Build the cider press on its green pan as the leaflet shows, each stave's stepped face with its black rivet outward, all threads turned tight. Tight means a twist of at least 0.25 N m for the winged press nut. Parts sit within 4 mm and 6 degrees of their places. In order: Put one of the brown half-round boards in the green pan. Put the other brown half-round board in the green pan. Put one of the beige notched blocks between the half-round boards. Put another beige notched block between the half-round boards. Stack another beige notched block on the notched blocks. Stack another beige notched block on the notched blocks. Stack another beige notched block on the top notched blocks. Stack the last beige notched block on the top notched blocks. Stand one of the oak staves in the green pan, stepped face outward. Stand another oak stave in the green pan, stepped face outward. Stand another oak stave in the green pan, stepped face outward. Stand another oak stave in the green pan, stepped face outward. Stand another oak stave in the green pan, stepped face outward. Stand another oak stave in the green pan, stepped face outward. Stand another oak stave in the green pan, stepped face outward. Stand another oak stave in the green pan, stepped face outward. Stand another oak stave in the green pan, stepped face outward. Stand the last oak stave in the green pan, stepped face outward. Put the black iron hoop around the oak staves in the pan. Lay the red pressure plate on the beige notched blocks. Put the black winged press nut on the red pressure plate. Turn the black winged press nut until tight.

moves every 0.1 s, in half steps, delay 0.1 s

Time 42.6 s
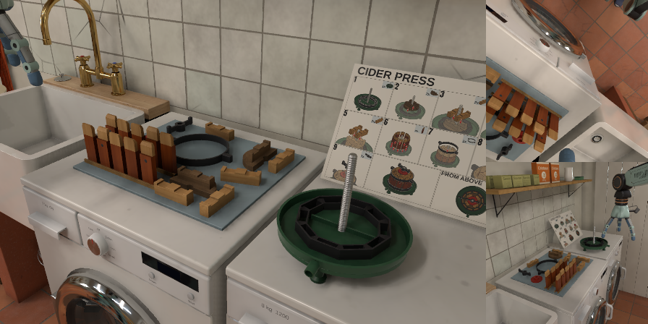C528 R400546411501600500407501537142t500418647i571541647m429541647e322472375

hold
R500492500
R500476502e500480498
R502462502e500460498
R503458505e503450496
R501466504500500500500e503452496
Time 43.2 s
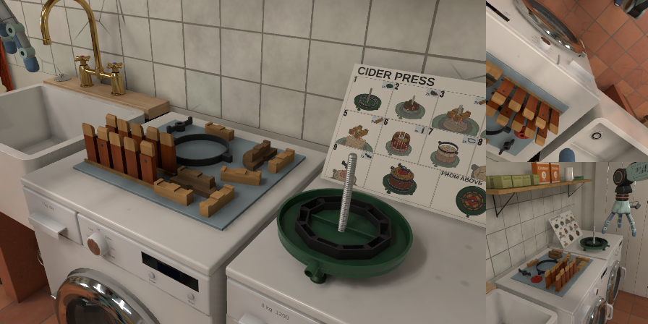C528 R400540411501600501407501538142t500418647i571541647m429541647e322468375

R498482498e502466498
R497496495
hold
R499500496
R500496498500500500500
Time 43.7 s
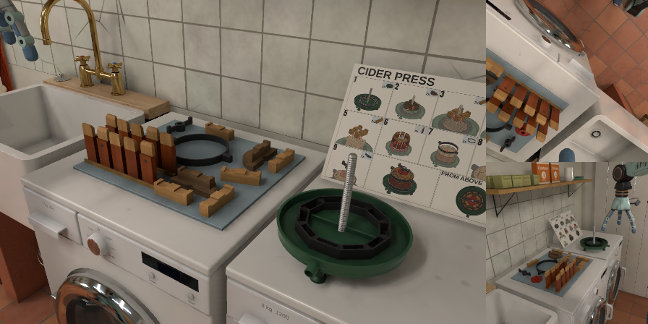C528 R400537411501600500407501537142t500418647i571541647m429541647e322461374

hold
hold
R500500500 B502496499
B504492497
B505487495
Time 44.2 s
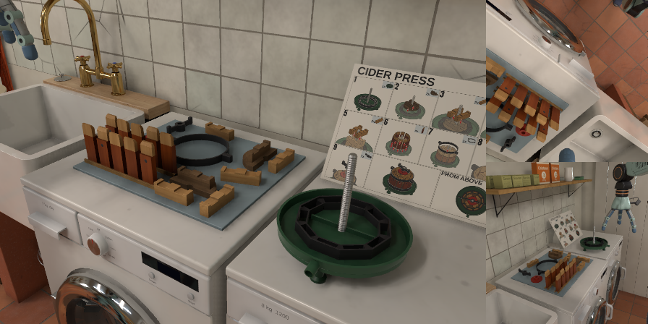C528 R400536411501600500407501538142t500418647i571541647m429541647e323461374

B507483494
B509479492
B510476491
B511473489
B512470489
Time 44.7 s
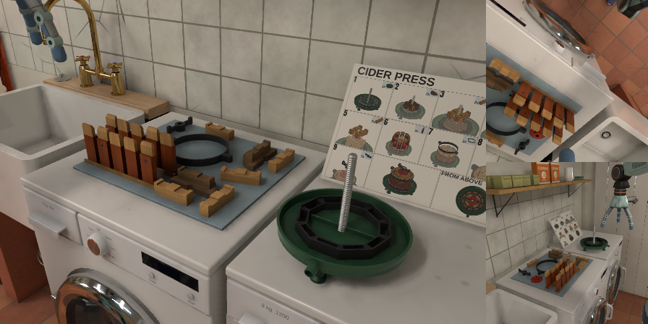C528 R414537409501600500409501540142t500418647i571541647m429541647e334461374

B514467488
B514466487
B515464486
B515463486
B515463486
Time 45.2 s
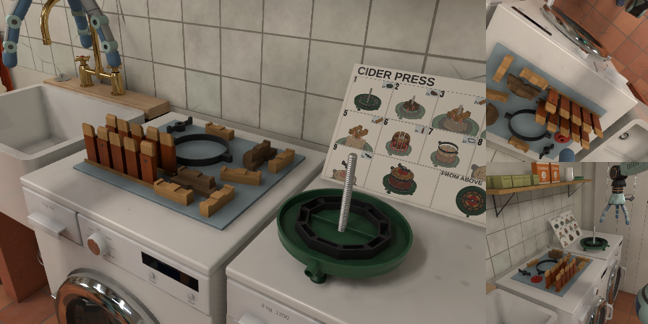C528 R436537404501600500411501545142t500418647i571541647m429541647e354461374

B516462486
B515463486
B514464486
B514466487
B513468488
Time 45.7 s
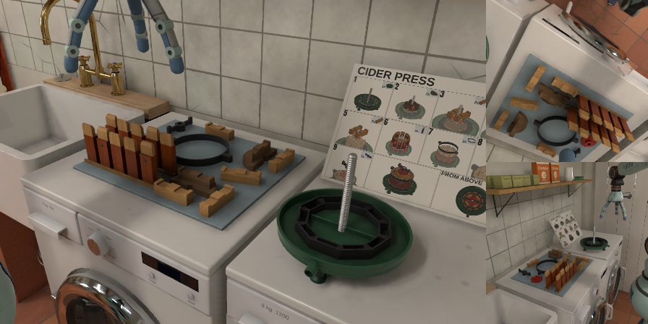C528 R460537398501600500413501550142t500418647i571541647m429541647e376461372

B512471489
B511474490
B510477492
B508481493
B506485494
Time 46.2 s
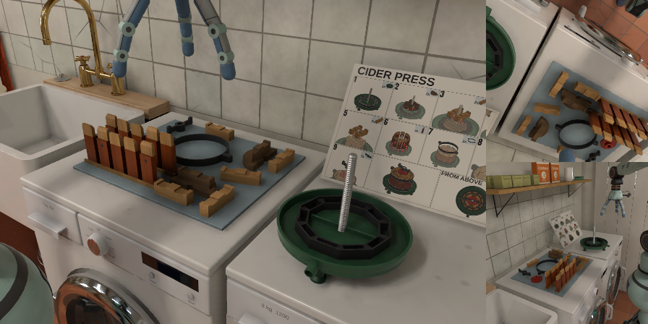C528 R477537392501600500415501553142t500418647i571541647m429541647e393461370

B505489496
B503494498
hold
hold
hold
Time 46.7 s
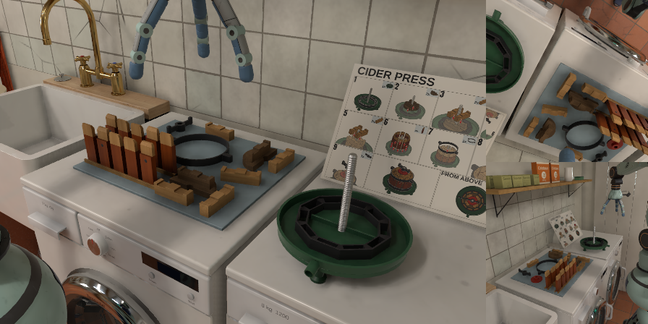C528 R482537391501600500416501554142t500418647i571541647m429541647e398461369

hold
hold
R504500519500514500500t500505500i496498500m504498500
R506502540500532500500
R510520561500548500500i496498500m504498500
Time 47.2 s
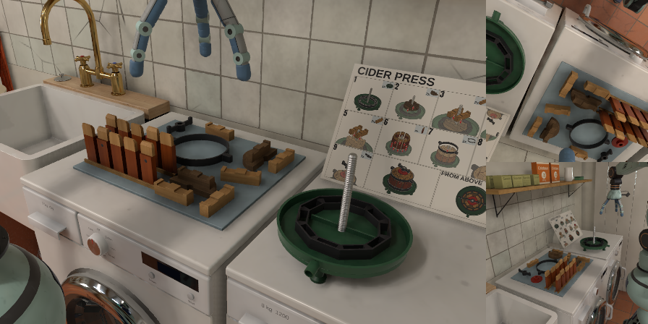C528 R481537394501600500420501560142t500421647i569540647m431540647e399461369

R513540574500560500500t500503500i497498500m503498500
R517552585500570500500t500503500i496498500m504498500
R518554590502574500500t500503500
R516554593502576498500i500500499m500500499
R515556595500576498500t500506502i492495502m508495502
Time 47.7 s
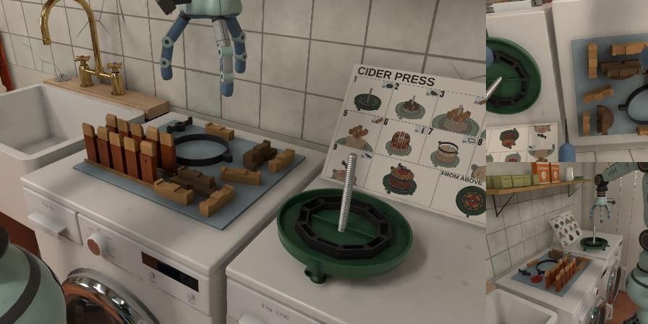C528 R486548416501600500470501595130t500426647i563537647m437537647e411463375

R516556593502574500500t500501500i500499500m500499500
R518558593502576500500t500506501i490494502m510494502
R519558594502578498500t500498499i502501499m498501499
R518558593502578498500t500498499i503502499m497502499
R518556593502576498500
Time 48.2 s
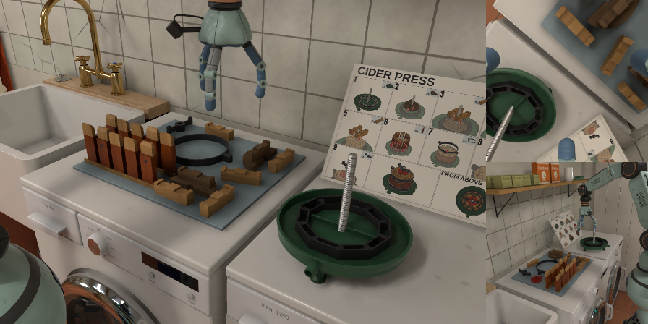C528 R490562439501600499534501594118t500431648i557533648m443533648e426470389

R518556593502576498500
R518556593502576498500
R518556591502576498500
R518556591502576498500
R518556591502576500500
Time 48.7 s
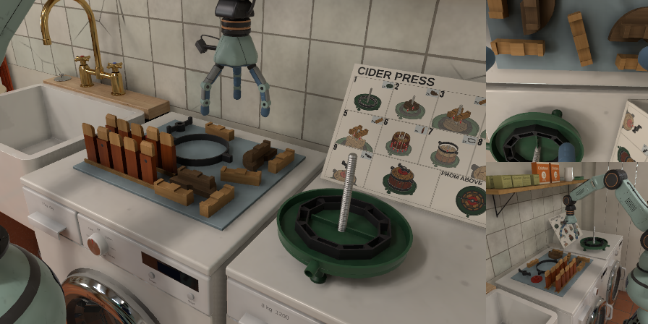C528 R495579467501600499591500542128t500428647i562536647m438536647e438483408

R520556592502576500500
R520556592500574498500
R518556590500574498500
R517554585502570498500
R514556572502560498500
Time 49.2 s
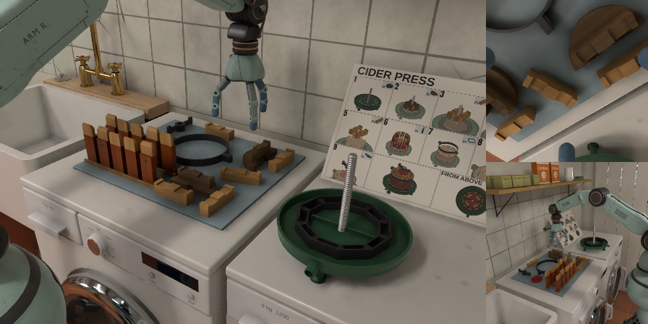C528 R500594492500600499596499472129t500428647i562536647m438536647e447506426

R511556553502544498500
R510552533502526498500
R505542513502512498500
R502524502
R500506500
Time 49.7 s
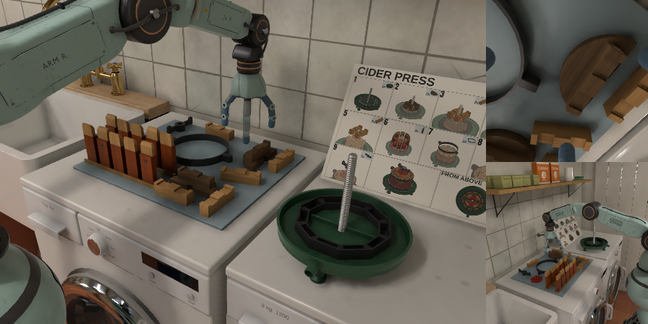C528 R503607503501600500584499445129t500428647i562536647m438536647e451527435

R500500500
hold
R500502500
R502516500
R504532501
R504542501
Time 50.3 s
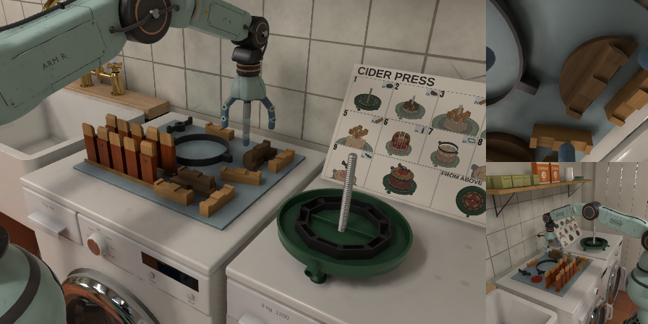C528 R503609503501600500584499446129t500428647i562536647m438536647e451527435

R502540502
R500534500
R500524500
R500512500
R500504500
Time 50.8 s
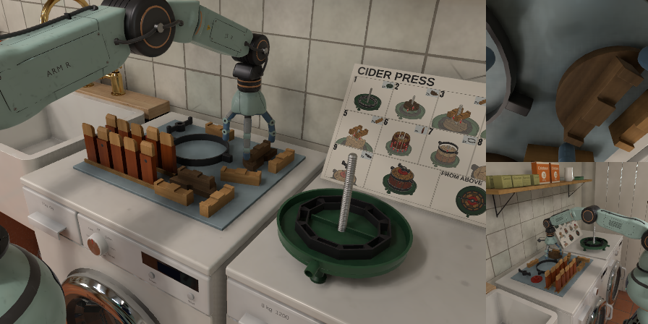C528 R503618503501600500584499446129t500428647i562536647m438536647e452533436

hold
hold
Ri496498500m504498500
Ri492496502m508496502
hold
Ri493496501m508496501
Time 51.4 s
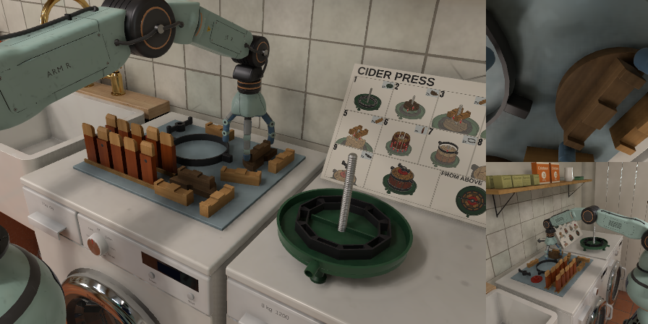C528 R503619503501600500584499446122t500427647i558534648m442534648e452533436

Ri493495501m507496501
Ri493495501m507495501
Ri492496501m508496501
hold
Ri493499500m507499500
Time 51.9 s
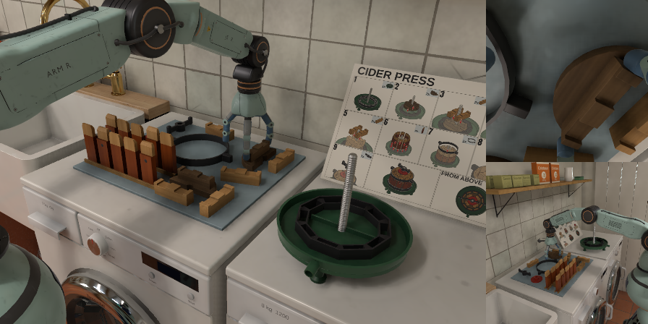C528 R503619503501600500584499446114t500428647i554529649m446529649e452533436

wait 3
R500482500
R500462498
R502442492502496500500
R504430482500492502500
R508422459500486502500
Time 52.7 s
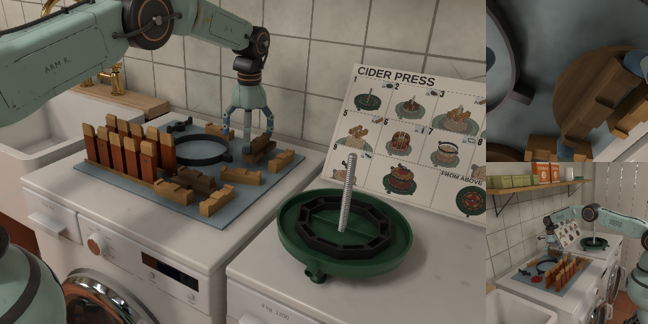C528 R503611502501600501585500447114t500428647i554529648m446529648e451528435

R516426432500476500500
R520446402500466500500
R522472384500460500500
R523490380498458500500
R523498378498456500500
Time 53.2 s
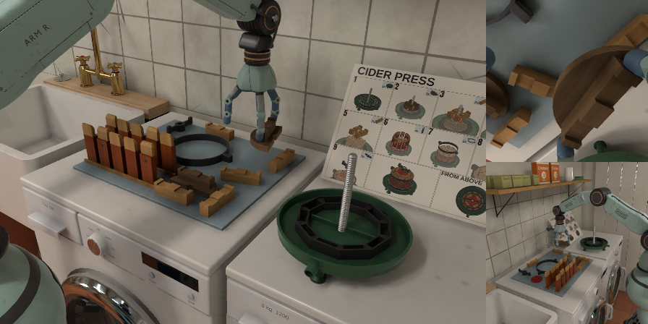C528 R507596484500600501594500466114t500428647i554529648m446529648e451504422

R523500378500456500500
R525498377500456500500
R525498377498456500500
R523500376498454500500
R523500378498454500500
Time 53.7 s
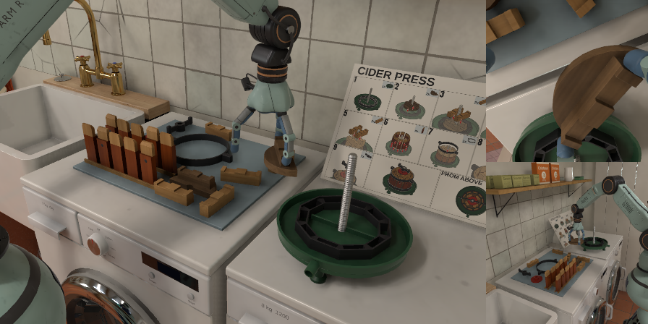C528 R513596451501600502600499507114t500428647i554529648m446529648e452490404

R523500376498454500500
R525500377498456500500
R525500377500456500500
R523500376500456500500
R525500381498456500500
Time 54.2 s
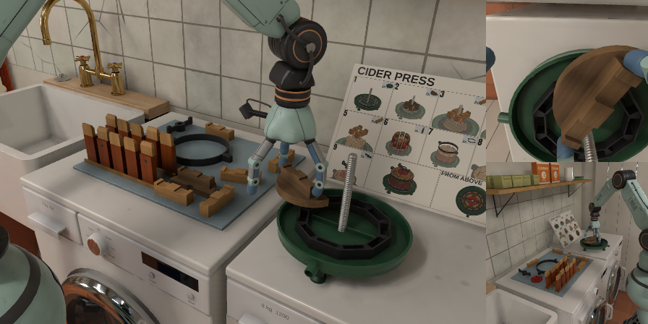C528 R519596416501600502588499548114t500428647i554529648m446529648e453484389

R534502384498452500500
R542506405498454500500
R552512458498466498500
R556516514498478498500
R547516538498488500500
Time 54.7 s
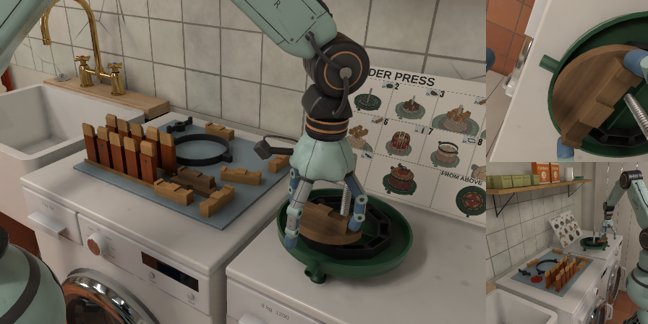C528 R530598387500600502559499581114t500428647i554529648m446529648e459486378

R531512539
R516504524
hold
hold
hold
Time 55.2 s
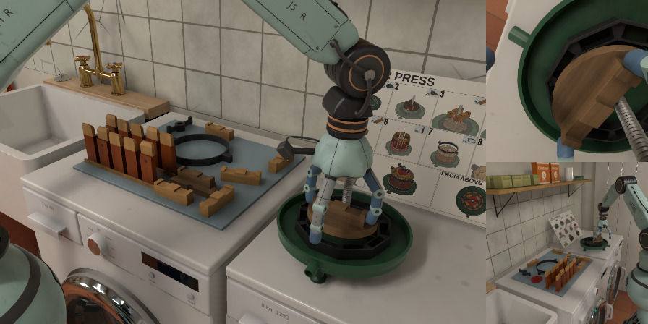C528 R538600394500600501554499584114t500428647i554529648m446529648e465492381

hold
R502504502502500500500
R503508505
R503508505
R503508507500500498500
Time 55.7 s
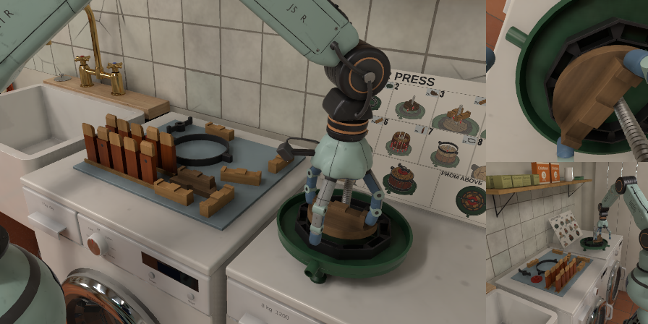C528 R538601395500600501554499584114t500428647i554529648m446529648e466493382

R503508507502500498500
R503506507502500498500
R503504505
R501506504502500498500
R501506506
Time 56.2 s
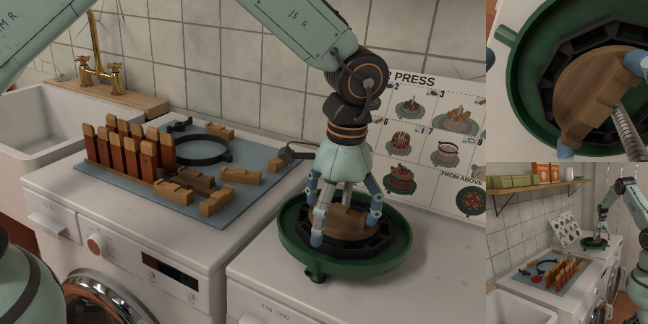C528 R539603396501600502554497584114t500428647i554529648m446529648e466494382

R503504507
R503504505500500498500
R502508500
R500508500
R498508500
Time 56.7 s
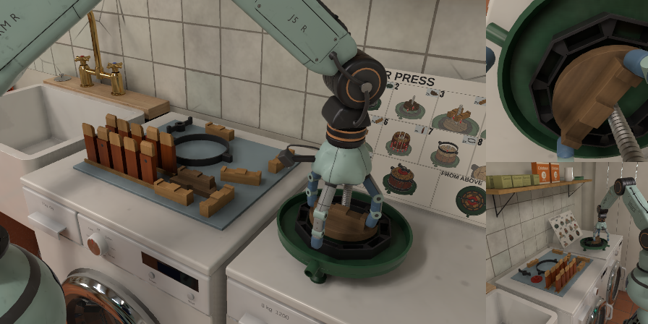C528 R539605398502600503554496584114t500428647i554529648m446529648e467495383

R498508498
R497508495
R498508498
R500506500
R500508500
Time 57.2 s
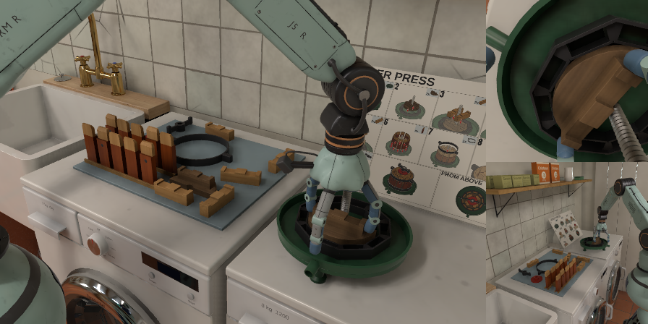C528 R539607397502600503554496584114t500428647i554529648m446529648e468496383

R500510500
R500510500
R500510502
R500506502
R500502500
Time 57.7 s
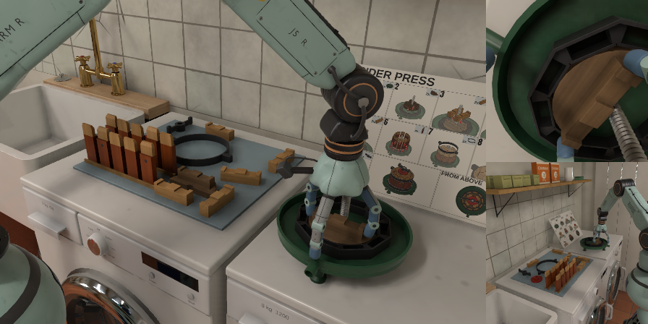C528 R539610397502600503554496584114t500428647i554529648m446529648e469497383

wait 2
R500502500i495499500m505499500
Ri499500500m501500500
Rt500499500i501501500m499501500
R500500500t500496500i503502501m497502501
Rt500495500i504502501m496502501
R500496500
R500480500t500501500i503503499m496503499
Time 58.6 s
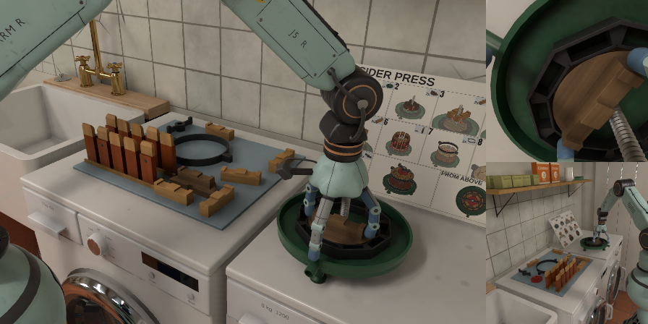C528 R539610397502600503554496584122t500424647i558531649m443531649e469497383

R500462500t500503500i503504498m497503498
R500442500t500504500i503504498m497504498
R502424500m498503499
R500406500m498502499
R497392504500502502500t500501500
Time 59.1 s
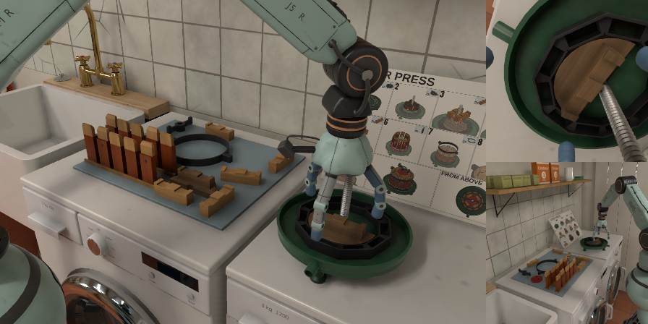C528 R539598397502600503554496584128t500427647i562535647m439535647e464492382

R484390519500508502500i501501500
R465402542500516502500
R441444568497528504500
R425492585497536504500
R419522594497538504500
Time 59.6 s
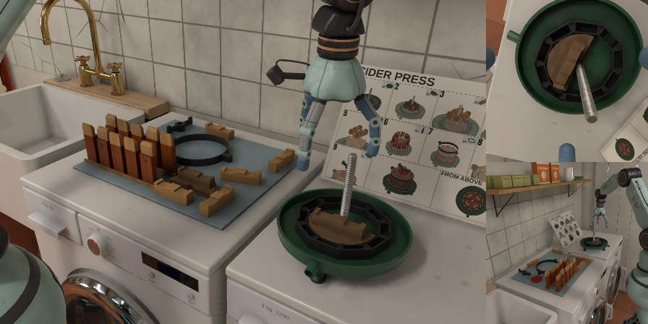C528 R531573406502600503565497576129t500428647i563536647m437536646e452481383

R420538590497538504500
R420544590497538504500
R420544590497538504500
R422542590496538501500
R420544592496538501500
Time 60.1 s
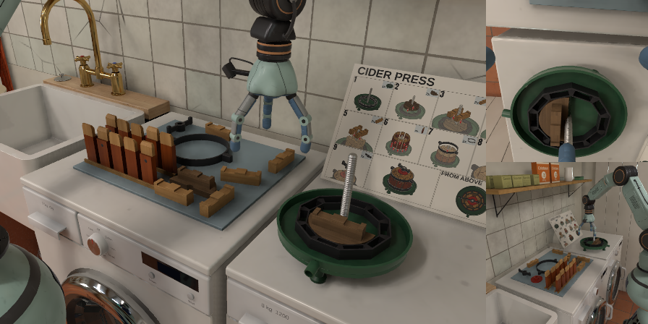C528 R509582431500600499588501548129t500428647i563536647m437536646e443479394

R418546591498538502500
R420544590498538502500
R423542586498538502500
R428542583498536502500
R438544571498530502500
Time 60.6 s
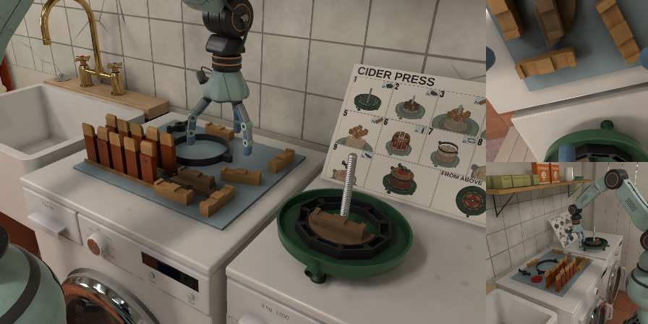C528 R488594456498600496599503514129t500428647i563536647m437536646e439483408

R453546552500522500500
R474546529500514500500
R489544512
R497526504
R500508500502500500500
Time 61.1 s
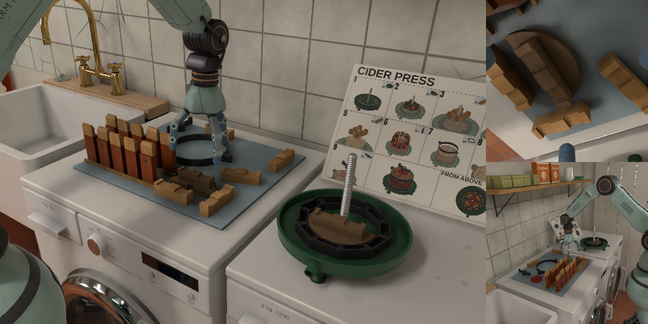C528 R477606468497600494600503496129t500428647i563536647m437536646e438491418

R500500500
hold
R500502500
R500516500
R498534500
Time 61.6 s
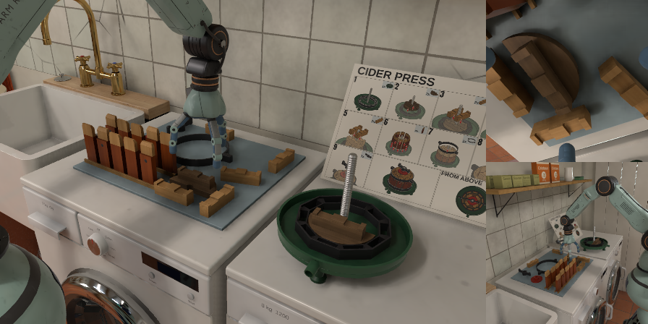C528 R477608469497600495600503496129t500428647i563536647m437536646e438491418

R498544502
R500542502
R500536500
R500524500
R500514500
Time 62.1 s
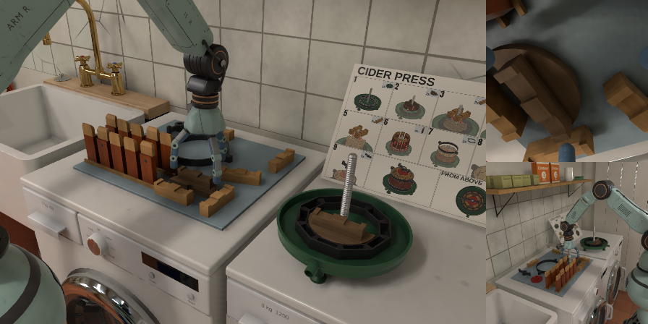C528 R476619469496600495600503496129t500428647i563536647m437536646e441496422

R500504500
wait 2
Rt500504501m505497501
Rt500505501m507496502
Rt500505501m508496502
Rt500503500m508496501
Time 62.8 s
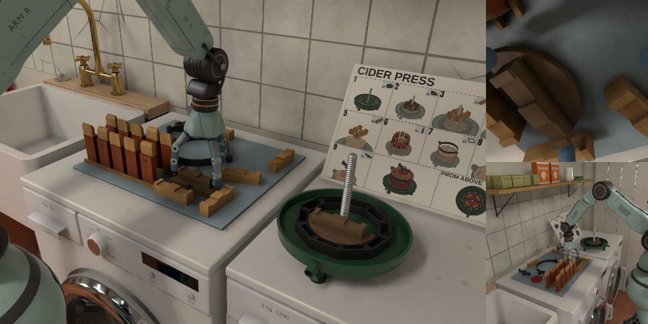C528 R476620469496600495600503496125t500430647i563536647m441534647e441497423

Rt500503500m508496501
Rm507495501
Rt500503500m507495501
Rm507494501
Rt500504500m506494500
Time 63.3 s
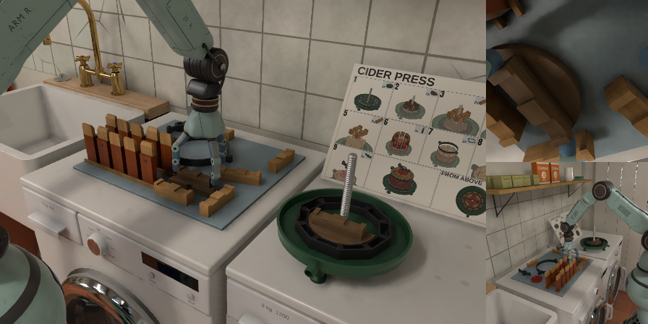C528 R476620469497600495600503496117t500434647i563536647m449530649e441497423

Rt500505500
Rt500507501
Rt500509501
R500498500
R500484500
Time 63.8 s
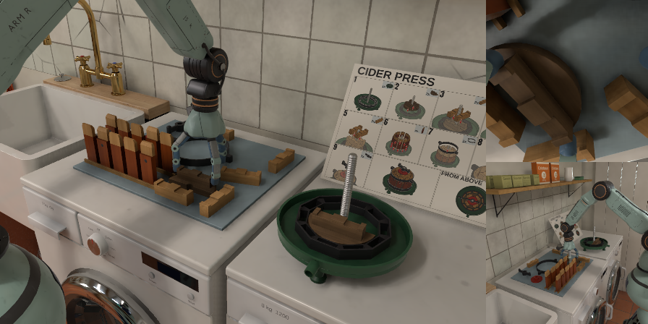C528 R476620469497600495600503496115t500435647i563536647m450530649e441497423

R502468500
R507450497
R513436495
R534432484
R558434475
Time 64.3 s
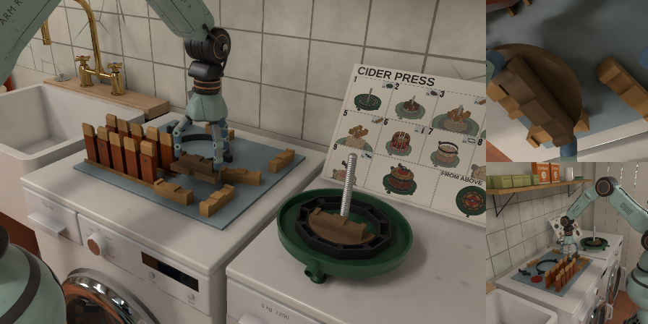C528 R479607468497600495600503496115t500436647i563536647m450531648e439492419

R583456464
R599478457
R605494454
R610498451
R608500451
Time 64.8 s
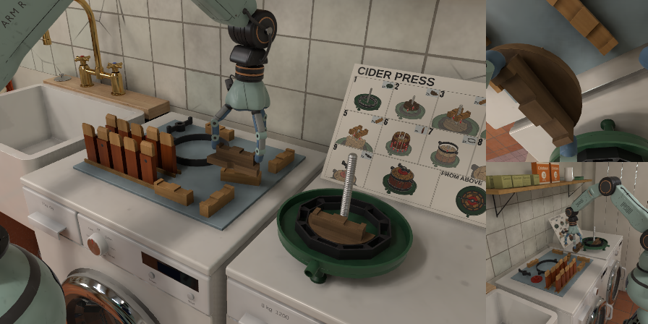C528 R500599458496600495600504496115t500436647i563536647m450531648e448492412

R606500452
R605500454
R608500453
R606502452
R608502451498502500500
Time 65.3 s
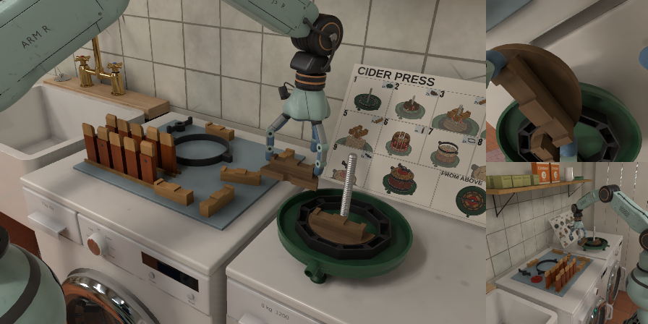C528 R533599443496600495600504496115t500436647i563536647m450531648e463504407

R601500455
R595502456500500498500
R567508453
R540512447
R512512453
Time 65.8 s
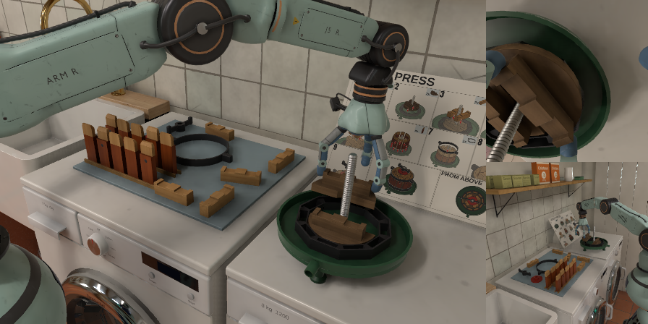C528 R555600431496600495600504495115t500436647i563536647m450531648e479526401

R493514466
R492508480
hold
hold
hold
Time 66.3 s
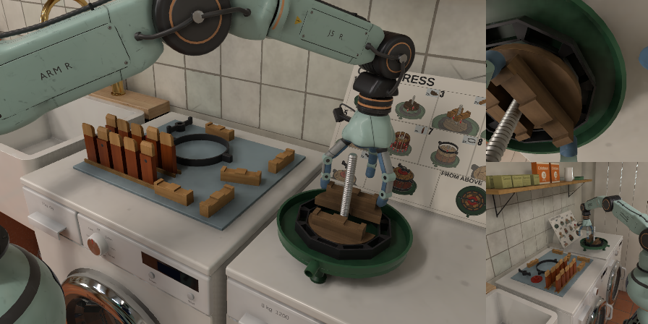C528 R556603423497600495600503495115t500436647i563536647m450531648e479522397

R498500502
R498500500
R499502496500502500500
R499502494500504500500
R499502494
